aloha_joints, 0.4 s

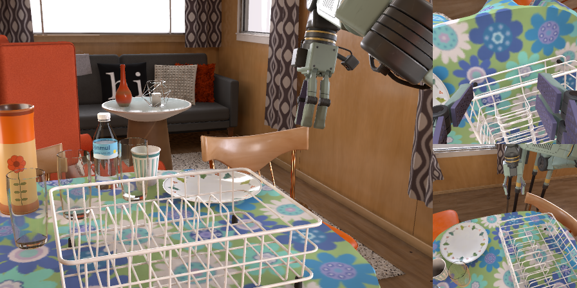R joints -3 119 72 106 -115 -107 -95, 489 -335 1000, 19 11 -98, 23 96 15, 72. Torso joints 572. Camera 1006 504 1200, -35 -90 -26, -93 36 1
[-0.050, 2.076, 1.253, 1.852, -2.000, -1.867, -1.650, 0.60, 0.572]

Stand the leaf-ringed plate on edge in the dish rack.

[0.248, 2.103, 1.517, 1.908, -1.734, -1.853, -1.486, 0.20, 0.573]
